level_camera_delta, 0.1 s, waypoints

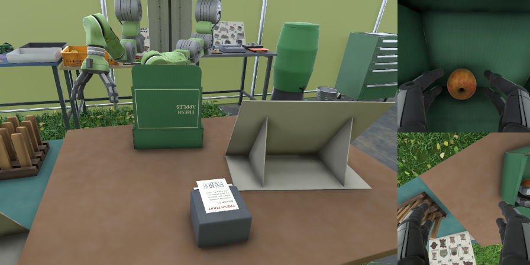R -372 325 893, -5 94 -33, 99 0 -14, 126, tips 18 -74 146, 18 74 146, -18 74 147, -18 -74 147. L -143 445 853, 2 98 -17, 100 0 9, 75, tips 18 45 147, 18 -46 147, -18 -52 147, -18 47 147. Base. Camera 486, 2 45 89, 100 -3 0

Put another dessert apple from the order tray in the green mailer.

R500500500500499500499t500500501i500500500r500500500 L501502502501500500501t500500500i500500500m500506500r500500500 B500500500
